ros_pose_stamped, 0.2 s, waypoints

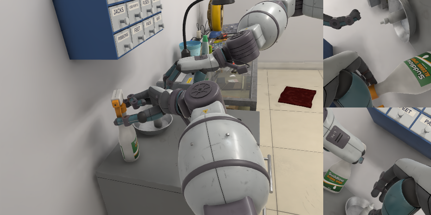R 758 -127 119, 49 11 -87, 83 25 50, 27, tips 22 35 154, 34 82 154, 9 82 154. L 863 59 147, 91 36 -21, -38 92 -6, 38, tips 22 -19 153, 21 -98 155, 9 -55 80. Camera 529 572 468, 34 -81 -47, -94 -33 -11
right_pose: {position: {x: 0.7582, y: -0.1266, z: 0.1195}, orientation: {x: 0.579, y: 0.773, z: 0.196, w: 0.169}}
right_gripper: {position: 0.0266}
right_thumb: {thumb_x: 0.0216, thumb_y: 0.0346, thumb_z: 0.1536}
right_index: {index_x: 0.0337, index_y: 0.0816, index_z: 0.1543}
right_middle: {middle_x: 0.0091, middle_y: 0.0816, middle_z: 0.1545}
left_pose: {position: {x: 0.8629, y: 0.0593, z: 0.1466}, orientation: {x: -0.171, y: 0.758, z: 0.097, w: 0.622}}
left_gripper: {position: 0.0376}
left_thumb: {thumb_x: 0.0221, thumb_y: -0.0186, thumb_z: 0.1534}
left_index: {index_x: 0.0214, index_y: -0.0981, index_z: 0.1546}
left_middle: {middle_x: 0.0085, middle_y: -0.0552, middle_z: 0.0800}

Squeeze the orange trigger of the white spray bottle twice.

right_pose: {position: {x: 0.7586, y: -0.1265, z: 0.1191}, orientation: {x: 0.579, y: 0.773, z: 0.196, w: 0.168}}
right_gripper: {position: 0.0269}
right_thumb: {thumb_x: 0.0221, thumb_y: 0.0349, thumb_z: 0.1538}
right_middle: {middle_x: 0.0091, middle_y: 0.0823, middle_z: 0.1545}
left_pose: {position: {x: 0.8636, y: 0.0600, z: 0.1416}, orientation: {x: -0.171, y: 0.759, z: 0.097, w: 0.621}}
left_gripper: {position: 0.0511}
left_thumb: {thumb_x: 0.0211, thumb_y: -0.0066, thumb_z: 0.1534}
left_index: {index_x: 0.0214, index_y: -0.1091, index_z: 0.1546}
left_middle: {middle_x: 0.0085, middle_y: -0.0552, middle_z: 0.0870}
